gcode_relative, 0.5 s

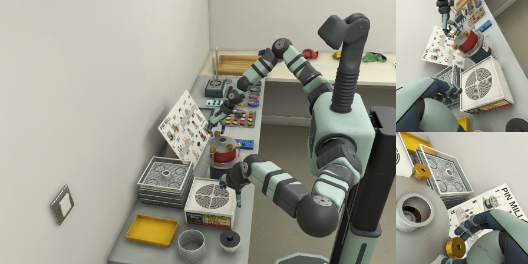R 523 -294 211, -1 0 -100, 93 36 -1, 36, tips 12 15 104, 20 64 106, 5 63 105, -9 34 55. L 386 200 294, 0 0 -100, -50 87 0, 81, tips 13 11 103, 18 -89 104, 3 -90 105, -11 -90 102. Base. Camera 290 1048 1118, 20 -81 -55, -98 -20 -5

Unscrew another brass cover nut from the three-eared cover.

T1 G91 G1 X-1.8 Y-3.3 Z1.6 A-0.5 B-0.5 C-52.8 S35.3
T2 G91 G1 X0.3 Y0.5 Z-0.2
